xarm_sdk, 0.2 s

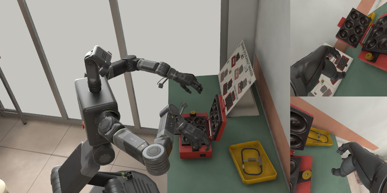R 411 -370 167, 13 -16 -98, 60 -77 21, 60, tips 15 9 124, 24 84 125, 6 84 125, -10 40 66, -21 39 59. L 568 21 167, 49 -17 -85, -50 75 -43, 59, tips 15 -9 124, 23 -84 125, 6 -84 126, -10 -40 66, -21 -39 59. Base. Camera -36 -1360 1372, 17 76 -62, 94 -31 -12
right.set_servo_cartesian([411.4, -369.9, 167.2, 167.9, -0.3, 38.0])
right.set_gripper_position(534)
right.move_thumb(15.0, 9.0, 124.1)
right.move_index(24.1, 84.3, 125.4)
right.move_middle(6.2, 84.5, 125.3)
right.move_ring(-9.8, 40.2, 65.7)
right.move_little(-21.0, 39.1, 59.3)
left.set_servo_cartesian([567.6, 20.9, 167.0, -153.0, 16.5, -137.7])
left.set_gripper_position(526)
left.move_thumb(15.4, -9.4, 124.4)
left.move_index(23.4, -83.8, 125.2)
left.move_middle(6.2, -83.9, 125.6)
left.move_ring(-9.8, -40.3, 66.1)
left.move_little(-21.1, -39.4, 59.3)
base.move(0.0, 0.0, 0.0)

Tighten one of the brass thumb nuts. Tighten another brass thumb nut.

finish()
